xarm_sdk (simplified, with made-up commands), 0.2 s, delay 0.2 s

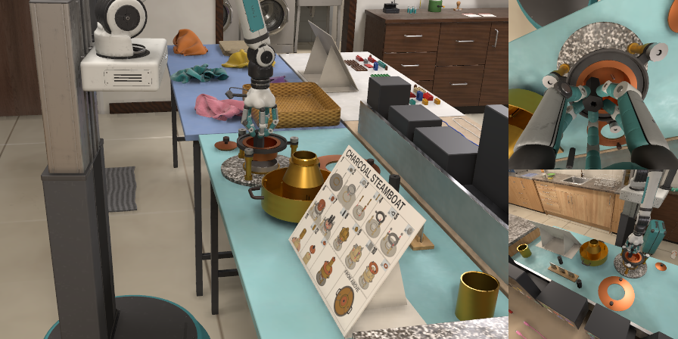R 453 179 148, 0 0 -100, 91 42 0, 27, tips 0 -21 146, 21 -7 147, 13 18 146, -13 17 147, -20 -6 147. Base. Camera 325 -1762 847, 5 92 -39, 100 -5 2
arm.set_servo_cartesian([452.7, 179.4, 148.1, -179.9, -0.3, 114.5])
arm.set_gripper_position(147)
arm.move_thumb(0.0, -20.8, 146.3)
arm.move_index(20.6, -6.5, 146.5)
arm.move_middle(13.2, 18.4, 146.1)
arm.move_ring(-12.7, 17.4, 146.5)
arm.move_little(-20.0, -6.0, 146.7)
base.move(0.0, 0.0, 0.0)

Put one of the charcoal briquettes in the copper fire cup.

arm.set_servo_cartesian([452.4, 179.3, 130.1, -179.9, -0.3, 114.5])
arm.set_gripper_position(68)
arm.move_thumb(0.0, -13.2, 142.7)
arm.move_index(8.7, 0.4, 139.6)
arm.move_middle(6.6, 8.0, 140.7)
arm.move_ring(-4.5, 7.0, 140.2)
arm.move_little(-9.9, -1.9, 142.0)
base.move(-0.1, 0.2, 0.0)
